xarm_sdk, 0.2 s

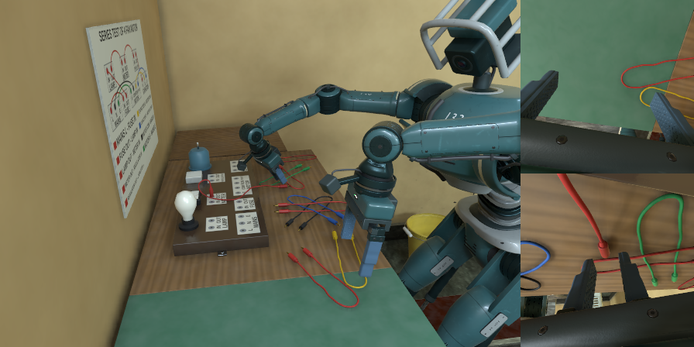R 507 -302 42, -44 -25 -86, 46 -89 2, 28. L 444 358 174, 18 -1 -98, 0 -100 1, 110. Base. Camera 644 975 595, -5 -92 -38, -100 7 -5
right.set_servo_cartesian([507.4, -301.8, 42.3, 178.7, 30.3, 26.4])
right.set_gripper_position(217)
left.set_servo_cartesian([443.5, 357.5, 174.3, 179.6, -10.7, -0.1])
left.set_gripper_position(850)
base.move(0.0, 0.0, 0.0)

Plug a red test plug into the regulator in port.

right.set_servo_cartesian([502.1, -303.5, 24.5, 179.4, 28.6, 23.3])
left.set_servo_cartesian([443.5, 357.7, 174.0, 179.6, -10.6, -0.1])
base.move(0.0, 0.1, 0.0)
